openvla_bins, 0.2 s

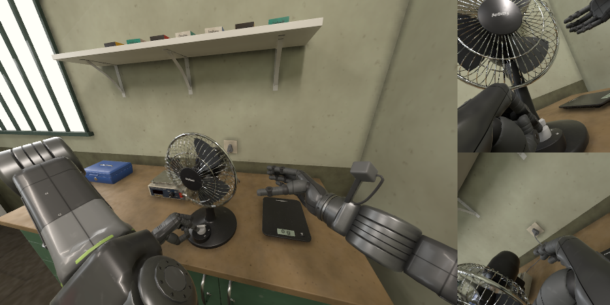R 102 72 405, -89 -2 45, 42 -38 83, 96, tips 15 -11 123, 21 104 125, 4 104 125, -13 105 121, -28 103 103. L -116 271 538, 77 37 52, -32 93 -18, 0, tips 21 -44 81, 17 -47 124, 7 -43 74, -10 -40 66, -23 -39 60. Camera 507, -4 -93 -37

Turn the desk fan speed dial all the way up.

128 128 128 128 128 128 255 128 128 128 128 128 128 128 128 128 128 128 128 128 128 128 125 127 131 128 128 128 0 128 128 128 128 128 128 128 128 128 128 128 128 128 128 128
